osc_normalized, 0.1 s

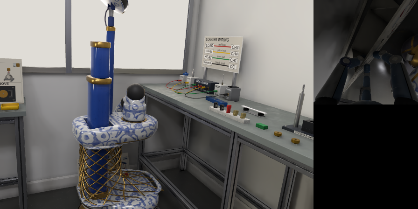R -6 461 245, 0 0 -100, -2 -100 0, 23, tips 0 -3 145, 21 16 147, -22 17 147. Base. Camera -535 -1439 1190, 45 86 -23, 89 -44 7

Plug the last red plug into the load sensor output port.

[-0.003, -0.006, 0.002, 0.000, 0.000, 0.000, 0.90, 0.000, 0.000, 0.000, -0.013, -0.007, -0.004, 0.013, -0.007, -0.005, 0.000, 0.000, 0.000]
